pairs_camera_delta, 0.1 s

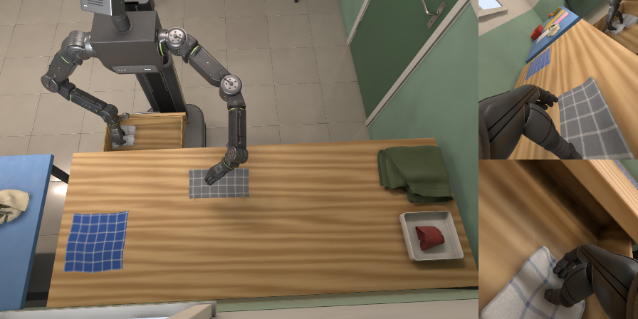R -648 -122 1722, -1 12 99, 5 99 -12, 27, tips 13 19 105, 17 59 105, 3 59 105, -11 59 102, -23 62 92. L -102 72 1408, 0 38 92, 92 -35 15, 81, tips 12 10 103, 18 -89 104, 3 -90 106, -11 -91 102, -23 -85 87. Base. Camera 2217, 0 -38 -92

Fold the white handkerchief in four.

R: position x=+0 y=-3 z=+3 rotation rx=-1.1 ry=-0.1 rz=+0.0 grip=+6 thumb thumb_x=+0 thumb_y=-3 thumb_z=+0 index index_x=+1 index_y=+6 index_z=+1 middle middle_x=+0 middle_y=+3 middle_z=+1 ring ring_x=+0 ring_y=+4 ring_z=+0 little little_x=+0 little_y=+3 little_z=+0 | L: position x=+0 y=+0 z=+0 thumb thumb_x=+0 thumb_y=+0 thumb_z=+0 index index_x=+0 index_y=-1 index_z=+0 middle middle_x=+0 middle_y=+0 middle_z=+0 ring ring_x=+0 ring_y=+0 ring_z=+0 little little_x=+0 little_y=-2 little_z=-2 | base forward=+0 left=+0 turn_left=+0.0
